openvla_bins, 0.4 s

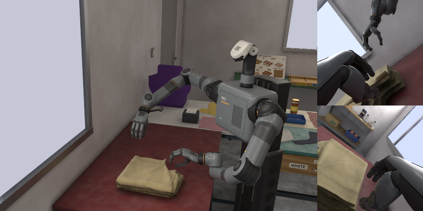R -98 168 1773, -11 99 9, -28 6 -96, 50, tips 17 14 123, 27 80 125, 6 80 124, -16 80 121. L 87 301 1711, -74 57 36, 63 77 9, 28, tips 16 -23 124, 25 -67 124, 6 -67 125, -14 -67 121. Base. Camera 911, 3 -95 -32

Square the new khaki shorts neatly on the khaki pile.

128 128 128 128 128 128 132 128 128 128 128 128 128 128 128 128 128 128 128 124 118 128 123 136 97 113 128 135 128 129 120 128 128 120 128 127 120 128 128 128 128
